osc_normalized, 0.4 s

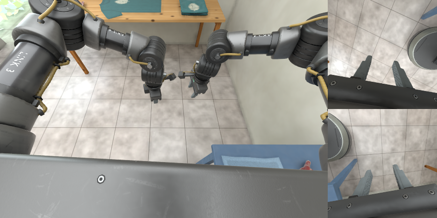R 550 -121 196, 19 10 -98, 95 23 20, 50. L 505 70 197, 20 5 -98, -95 -23 -21, 50. Base. Head 3 60. Camera 117 4 745, 50 3 -87, 5 -100 0

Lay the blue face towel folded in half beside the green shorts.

[-0.002, -0.005, -0.003, 0.000, 0.000, 0.000, 0.09, 0.002, -0.003, -0.001, 0.000, 0.000, 0.000, 0.09, 0.000, 0.000, -0.287, 0.000, 0.000]
